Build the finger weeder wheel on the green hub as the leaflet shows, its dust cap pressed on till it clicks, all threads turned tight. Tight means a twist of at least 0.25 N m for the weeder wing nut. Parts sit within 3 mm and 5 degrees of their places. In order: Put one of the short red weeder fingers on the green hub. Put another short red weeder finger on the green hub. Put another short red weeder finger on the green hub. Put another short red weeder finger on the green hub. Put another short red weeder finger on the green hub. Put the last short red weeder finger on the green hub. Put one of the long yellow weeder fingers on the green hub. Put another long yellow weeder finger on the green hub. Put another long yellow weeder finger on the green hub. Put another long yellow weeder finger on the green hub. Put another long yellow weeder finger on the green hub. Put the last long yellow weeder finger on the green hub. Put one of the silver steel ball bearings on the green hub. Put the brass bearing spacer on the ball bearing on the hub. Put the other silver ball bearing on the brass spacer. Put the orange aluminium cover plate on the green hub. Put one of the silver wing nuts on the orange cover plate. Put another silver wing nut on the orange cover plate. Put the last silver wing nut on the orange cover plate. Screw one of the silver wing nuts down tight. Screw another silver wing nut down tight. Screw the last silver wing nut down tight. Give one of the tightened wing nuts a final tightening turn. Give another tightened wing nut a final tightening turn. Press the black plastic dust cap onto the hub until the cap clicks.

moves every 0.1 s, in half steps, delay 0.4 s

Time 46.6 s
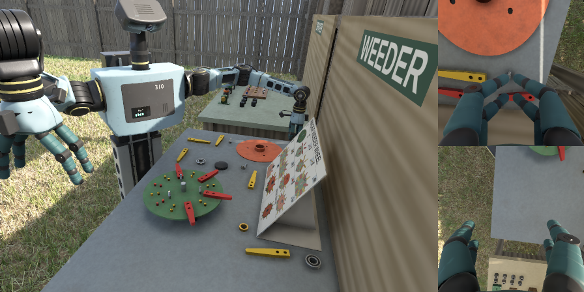C527 R423569349500600500600500492111t519434631i519566631m481566631r481434631e371536401 L600642549499600499513501599005t519511631i519490631m481489631r481511631e530572571

hold
hold
L497514501
L496530500
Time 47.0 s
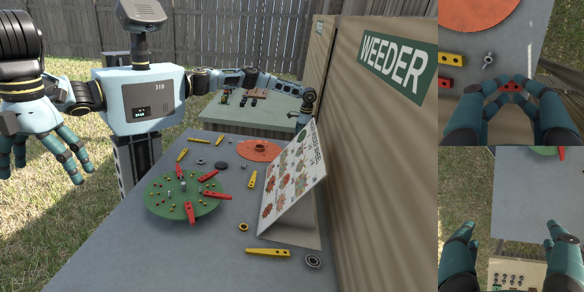C527 R423569349499600500600501492111t519434631i519566631m481566631r481434631e371536401 L608645554499600499511501599005t519511631i519490631m481489631r481511631e534573566

L496542500
L496540500
L497526501
hold
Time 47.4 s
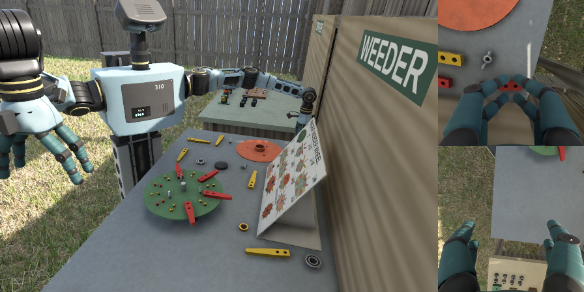C527 R423569349499600500600501492111t519434631i519566631m481566631r481434631e371536401 L608646554500600500511500599005t519511631i519490631m481489631r481511631e534573565

L489504503
R499498502 L481504505
L474504508
L471504508m500498501r500502501
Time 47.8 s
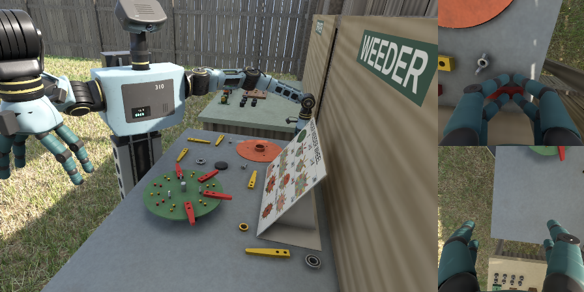C527 R423569349499600500600501492111t519434631i519566631m481566631r481434631e371536401 L608652554500600500511500599005t519511631i519490631m481490631r481510631e535574564

L471504508e479504522
L472504507m500497501
hold
L489500503m500496502r500503502
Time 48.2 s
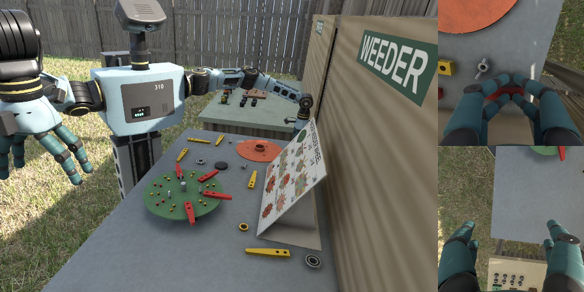C527 R422569349500600500600501492111t519434631i519566631m481566631r481434631e371536401 L605652554501600500511500599005t519511631i519490631m481491630r481510630e533573567

L495486504r500504502
L496468502t500506500i500493501m500491502r500510502
L499454502t500514499i500485500m500484500r500517500
L497450501i500486500m500488499r500513499
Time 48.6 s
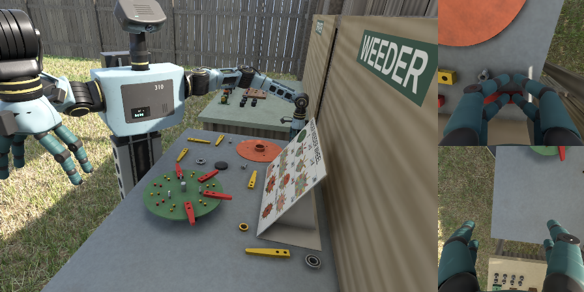C527 R422569349500600500600500492111t519434631i519566631m481566631r481434631e371536401 L601652555501600500511500599005t519511631i519490631m481490630r481509630e530574571

L497464501t500509500r500508499
Lr500502499
hold
hold
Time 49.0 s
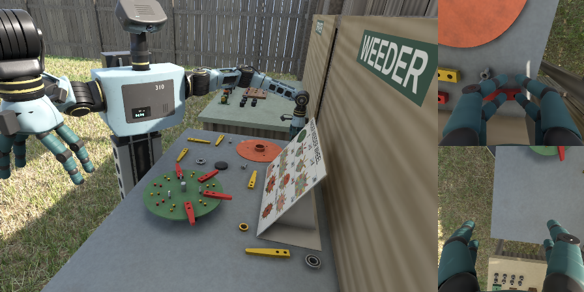C527 R423569349499600500600501492111t519434631i519566631m481566631r481434631e371536401 L601648555500600500511500599016t519516631i519485631m481483632r481518632e529573573

hold
hold
hold
L494498499
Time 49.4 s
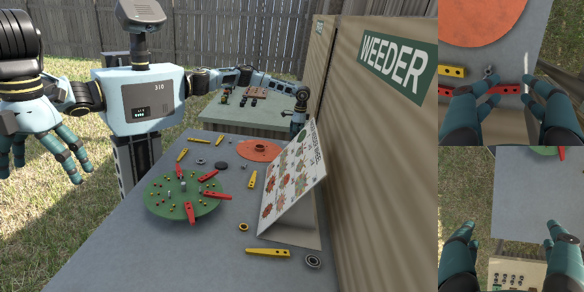C527 R423569349499600500600501492111t519434631i519566631m481566631r481434631e371536401 L601644555500600500511500599034t519525631i519475631m481475631r481525631e528573573

hold
hold
hold
L497476501
L498456499500506500500
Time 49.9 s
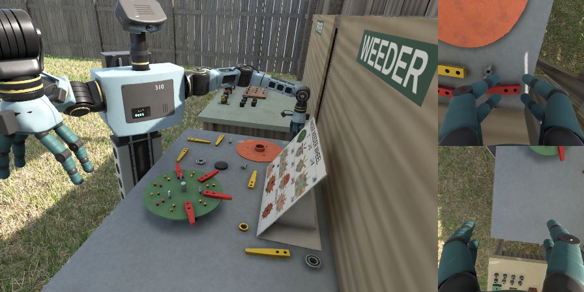C527 R423569349499600500600501492111t519434631i519566631m481566631r481434631e371536401 L601644555500600500511500599034t519525631i519475631m481475631r481525631e528573573

L502454497500528500500
L506470494500550500500
L509492494500566500500
L511508493500572500500
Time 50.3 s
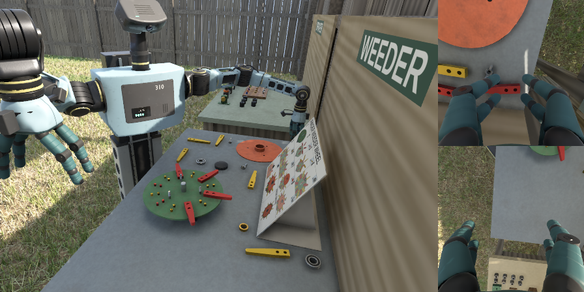C527 R423569349499600500600501492111t519434631i519566631m481566631r481434631e371536401 L601642555500600500511500599034t519525631i519475631m481475631r481525631e528572574

L511516493500574500500
L511516493500574500500
L510516495501576498500
L509516494501576498500
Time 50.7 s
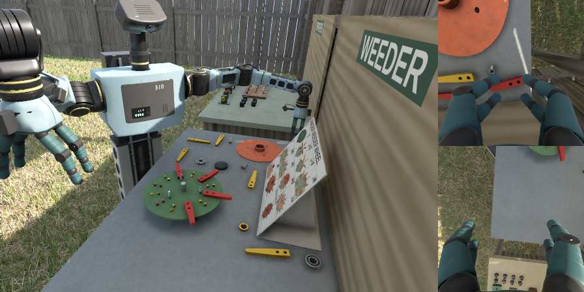C527 R423569349499600500600501492111t519434631i519566631m481566631r481434631e371536401 L602637554500600500541500591034t519525631i519475631m481475631r481525631e528572573

L510518492498574499500
L510518492500574500500
L510518495500574500500
L510516495501572498500
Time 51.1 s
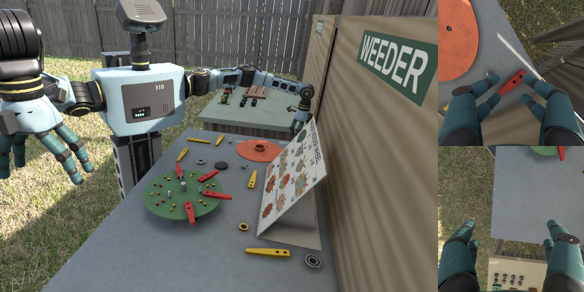C527 R423569349499600500600501492111t519434631i519566631m481566631r481434631e371536401 L605641553500600500578500563034t519525631i519475631m481475631r481525631e531572570

L508512495498562499500
L505508496498548499500
L504504498501528498500
L501502498501512498500
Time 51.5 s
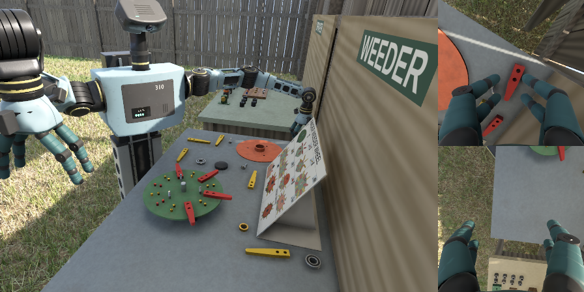C527 R423569349499600500600501492111t519434631i519566631m481566631r481434631e371536401 L607645551500600500599500516034t519525631i519475631m481475631r481525631e534573566

hold
hold
hold
L496512502
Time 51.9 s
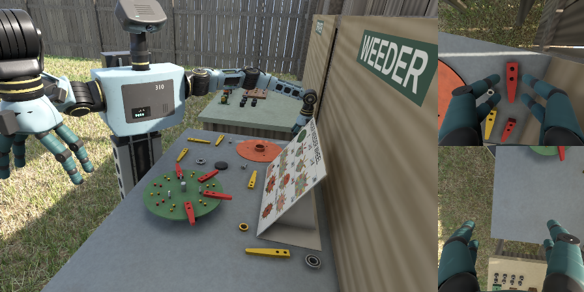C527 R423569349499600500600501492111t519434631i519566631m481566631r481434631e371536401 L608646551500600500600500495034t519525631i519475631m481475631r481525631e535573565

L498528503t500494500i500505500m500505500r500495500
L499540502
L499540502t500494500
L499526502t500494500i500505500m500505500r500495500
Lt500494500i500505500m500505500r500495500
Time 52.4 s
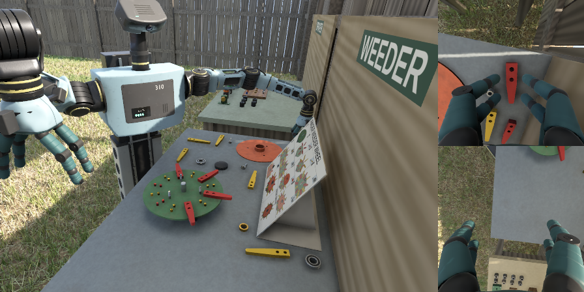C527 R423569349499600500600501492111t519434631i519566631m481566631r481434631e371536401 L608648551500600500600500494033t519524631i519475631m481475631r481524631e535574564

L497500501t500494500
Lt500500499i500499500m500505500r500495500
Lt500498499i500501500m500501500r500499500
L497496501t500494498i500508498m500507498r500494498
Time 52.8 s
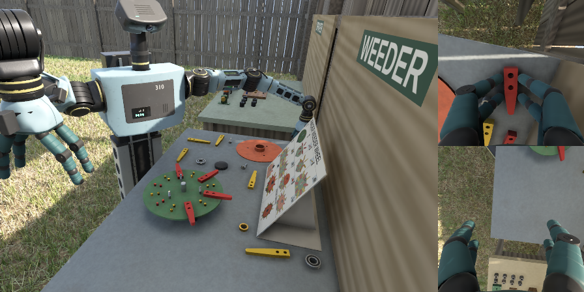C527 R423569349499600500600501492111t519434631i519566631m481566631r481434631e371536401 L609654551500600500600500494021t519518631i519481631m481481631r481519631e536575562

L496474500t500490497i500515495m500512495r500488495
L489450495t500488495i500519493m500517493r500484493
L459436479
L427436462500502500500
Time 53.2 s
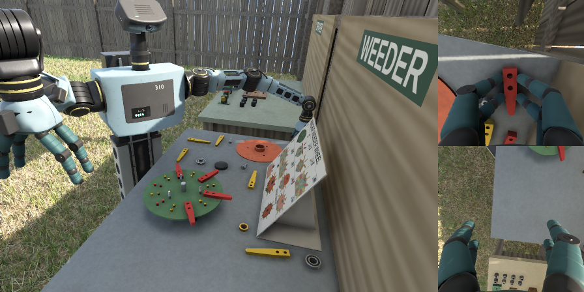C527 R423569349499600500600501492111t519434631i519566631m481566631r481434631e371536401 L609654551500600500600500494020t519516631i519480631m481483631r481517631e536575562

L401448447500510500500t500489496
L393460437499520502500e448488557
L389470429499528502500
L391474426498534503500
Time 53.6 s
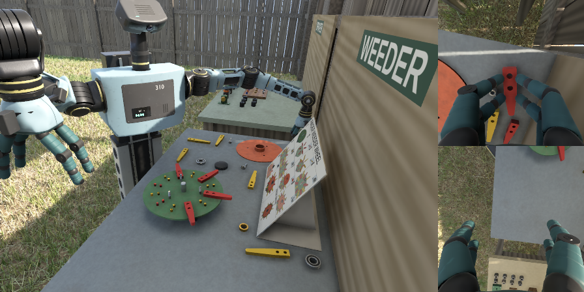C527 R423569349499600500600501492111t519434631i519566631m481566631r481434631e371536401 L605646549500600500600500494017t519514631i519482631m481484631r481515630e534573566

L389476425499536502500
L388478427499536502500
L388478427499536502500e483500513
L388478427500536504500e490504508
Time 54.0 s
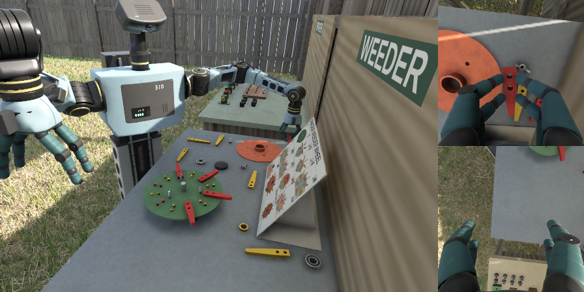C527 R423569349499600500600501492111t519434631i519566631m481566631r481434631e371536401 L586639537501600500598499482017t519514631i519482631m481484631r481515630e524570578

L391476426500536504500e499504502
L391476426498536503500e506500494
L391478426498536503500e515504491
L391478426499536502500
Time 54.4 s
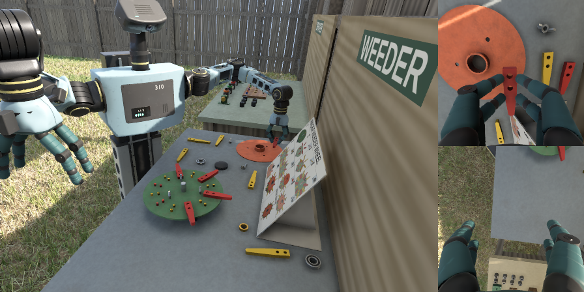C527 R423569349499600500600501492111t519434631i519566631m481566631r481434631e371536401 L567635524502600500592499461017t519514631i519482631m481484631r481515630e518568582

L399476417499536502500
L406476409501538503500
L416476399500538504500
L419478394500536504500
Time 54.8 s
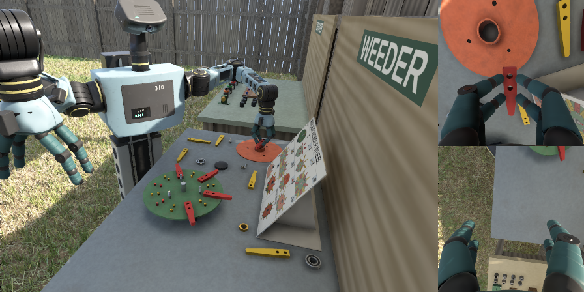C527 R423569349499600500600501492111t519434631i519566631m481566631r481434631e371536401 L546630509501600500580499439017t519514631i519482631m481484631r481515630e520569581

L418480396499534502500
L410480402499532502500
L400482411499532502500
L392486420499532502500
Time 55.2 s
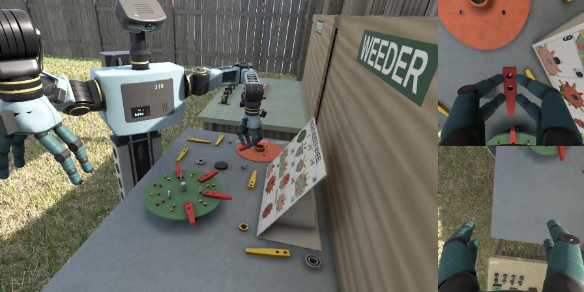C527 R423569349499600500600501492111t519434631i519566631m481566631r481434631e371536400 L530626492501600501564500423017t519514631i519482631m481484631r481515630e532570568

L386490430499532502500
L381494438499532502500e520508357
L376498450498532503500t499490496i500519492e506500360
L372502459499534502500
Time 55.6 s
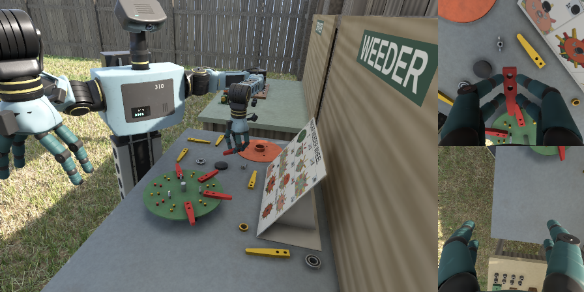C527 R423569349499600500600501492111t519434631i519566631m481566631r481434631e371536401 L516623477501600501550500413017t519514631i519482631m481484631r481515630e542572551

L370508467499536502500
L371512465499538502500
L376516454501538503500
L381518441501538503500
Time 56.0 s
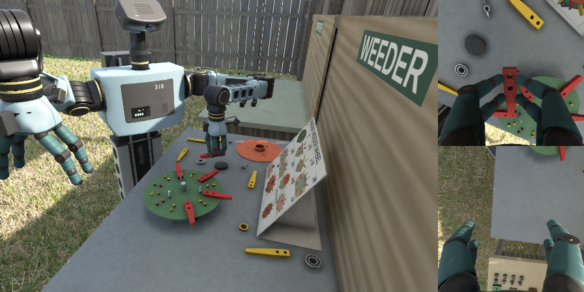C527 R422569348499600500600501492111t519434631i519566631m481566631r481434631e371536401 L493623465501600500529500404017t518515631i519482631m481484631r481515630e545573519

L385518432501536503500
L387518428498536503500
L389518429498536503500
L394520432498534503500
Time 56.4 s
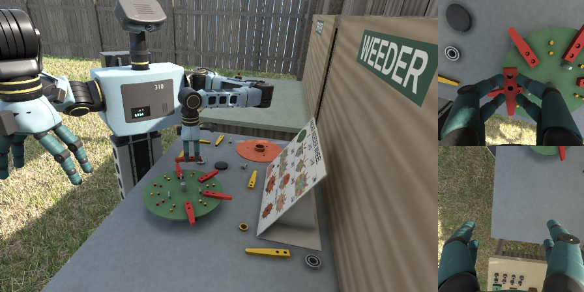C527 R422569348499600500600501492111t519434631i519566631m481566631r481434631e371536401 L471625457501600501506501400017t518515631i519482631m481484631r481515630e537575493

L418532450499526502500
L447542468497518501500
L475536487
hold
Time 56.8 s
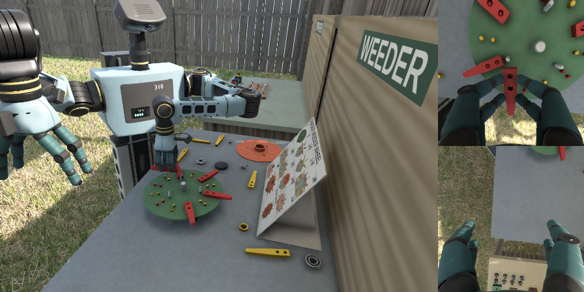C527 R422569348500600500600500492111t519434631i519566631m481566631r481434631e371536401 L454628445500600501487501401017t518515631i519482631m481484631r481515630e525576478

hold
hold
L499500502
hold
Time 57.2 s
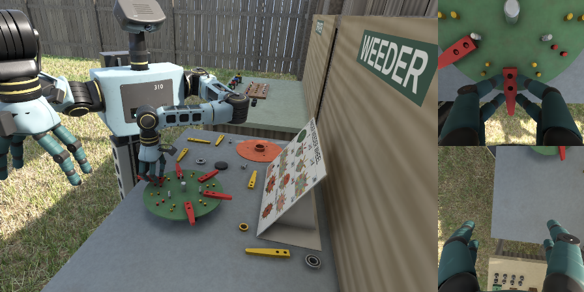C527 R422569348500600500600500492111t519434631i519566631m481566631r481434631e371536401 L444634439501600500477500403017t518515631i519482631m481484631r481515630e514579470

Lt500490497i500518493m500516493r500486495
L502500504
hold
L502500504
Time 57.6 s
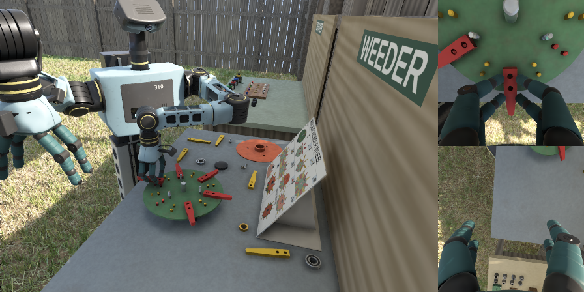C527 R422569348500600500600500492111t519434631i519566631m481566631r481434631e371536401 L444634439500600500477500403017t518515631i519482631m481484631r481515630e514579470

hold
hold
L501504503500504500500
L501508503500506500500
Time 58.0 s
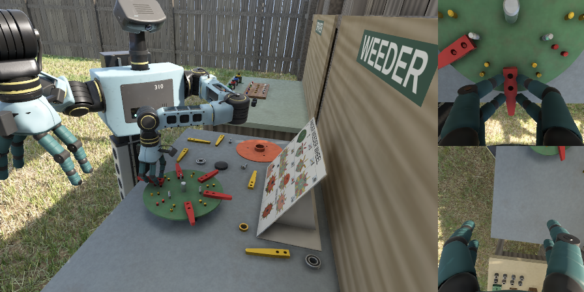C527 R422569348500600500600500492111t519434631i519566631m481566631r481434631e371536401 L445634439500600500477500403017t518515631i519483631m481484630r481516631e515579470

L501512503500506500500
L501514503
L501518503
L501518503
L501514503
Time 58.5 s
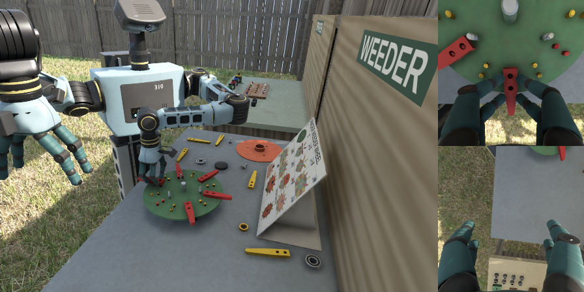C527 R422569348500600500600500492111t519434631i519566631m481566631r481434631e371536401 L445636439500600500475500403017t518515631i519483631m481484630r481516631e515580470

L501506503
hold
hold
Lt500495498i500509497m500508497r500492497
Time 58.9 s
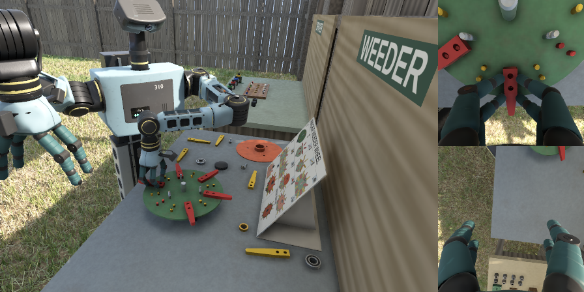C527 R422569348500600500600500492111t519434631i519566631m481566631r481434631e371536401 L445639439500600500474500404017t518515631i519483631m481484630r481516631e514581470

Lt500499500i500499500m500501500r500500499
Lt500502500i500498500m500498500r500502500
Lt500504500i500496500m500496500r500504500
Lt500508500i500494500m500493500r500507500
Lt500508500i500494500m500493500
Lt500505500i500498500m500496500r500504500
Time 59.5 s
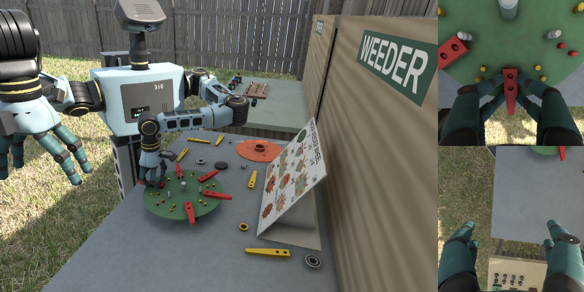C527 R422569348500600500600500492111t519434631i519566631m481566631r481434631e371536401 L445639439500600500474500404019t518516631i519481631m481483631r481517631e514581470

Lt500501500
L501486503
L504462505500498500500
L521446520500486500500t500488500i500512500m500511500r500489500
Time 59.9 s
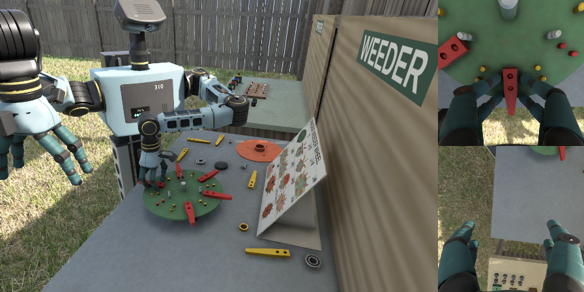C527 R422569348500600500600500492111t519434631i519566631m481566631r481434631e371536401 L445639439500600500474500404032t518524631i519476631m481477631r481523631e514581470

L550444545500466500500t500487500
L576456568500448500500t500491500i500511500m500511500r500489500
L594468581500438500500t500495499m500505500r500495500
L598476586500432500500t500497499i500503499m500502499r500498499
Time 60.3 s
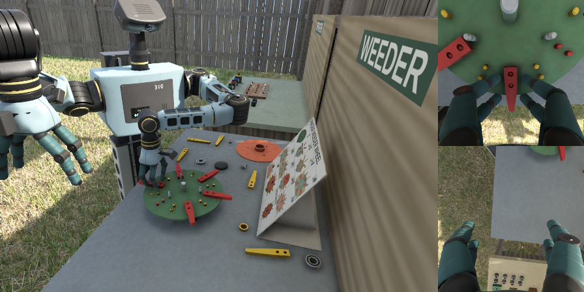C527 R422569348500600500600500492111t519434631i519566631m481566631r481434631e371536401 L445635440500600500475500403031t518524631i519476631m481477631r481523631e515580470

L600480585501430498500t500494498i500507497m500506498r500494498
L606480572501428498500t500498499i500504499m500503499r500497499
L614482551503424499500t500495498i500509497m500508497r500492497
L622486535503424499500t500503501i500497501m500499501r500502501
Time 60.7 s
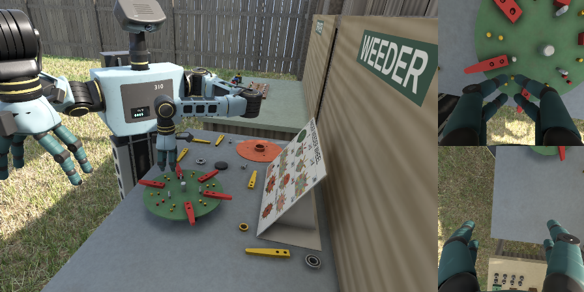C527 R422569348500600500600500492111t519434631i519566631m481566631r481434631e371536401 L461627453499600499511499401007t518511631i519488631m481488631r481512631e531577484

L626492528503428499500
L628496529501434498500r500504502
L627502538499438497500
L622506549499442497500i500499501
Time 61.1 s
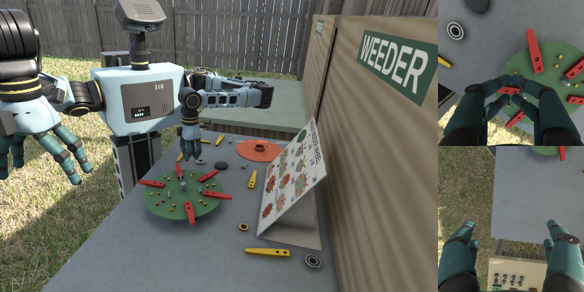C527 R422569348500600500600500492111t519434631i519566631m481566631r481434631e371536401 L478624462500600499549499413000t518508630i519494629m481492629r481507629e541576501

L618510561501442498500
L611512571501442498500
L606516579499440497500
L598520588499438497500
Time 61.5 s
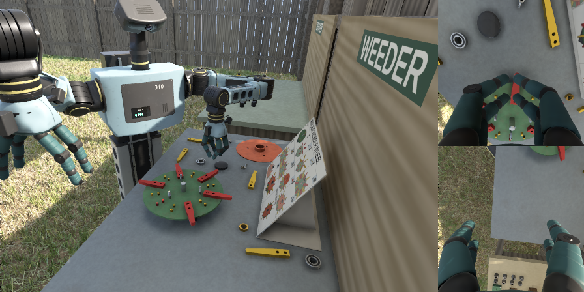C527 R422569348500600500600500492111t519434631i519566631m481566631r481434631e371536401 L503624468500600499582499443006t518511631i519489631m481490631r481511631e546574532

L590522598499434497500
L589524597501430498500e435486606
L595524586501426498500e443494582
L603524573501426498500
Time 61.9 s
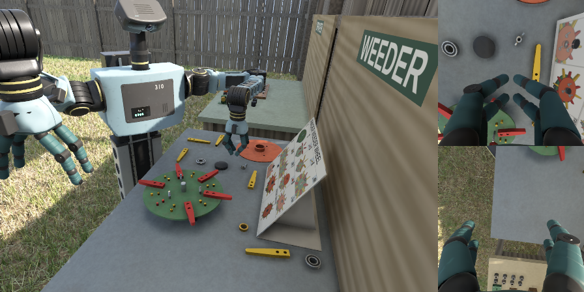C527 R422569349500600500600500492111t519434631i519566631m481566631r481434631e371536401 L522627482501600498597499476006t518511631i519489631m481490631r481511631e539572557

L613524560499428497500
L617524553499430497500
L619522552498432499500
L619522552498432499500
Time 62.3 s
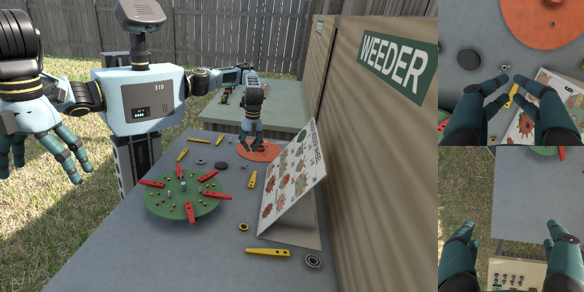C527 R422569349500600500600500492111t519434631i519566631m481566631r481434631e371536401 L539631497501600499598499520006t518511631i519489631m481490631r481511631e528570573

L621522551499432497500
L620522550499432497500
L622522546499432497500
L621524539499438497500
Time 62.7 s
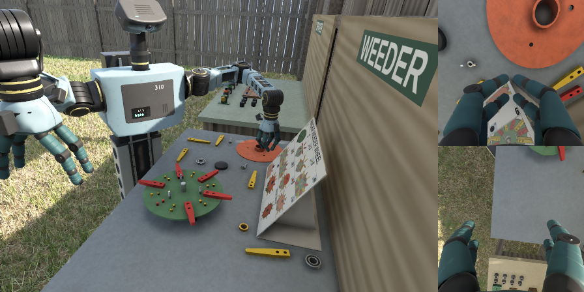C527 R423569349499600500600501492111t519434631i519566631m481566631r481434631e371536401 L558635505502600498584500554006t518511631i519489631m481490631r481511631e526569575

L623528529499450497500
L614528513499466497500
L594524499499482497500
L564516492
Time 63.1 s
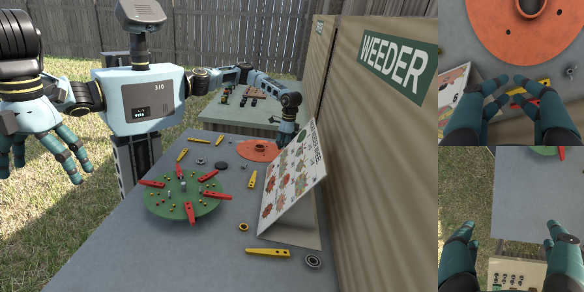C527 R423569349500600500600500492111t519434631i519566631m481566631r481434631e371536401 L579639514502600499554500584006t518511631i519489631m481490631r481511631e529570573

L532508494
hold
hold
hold
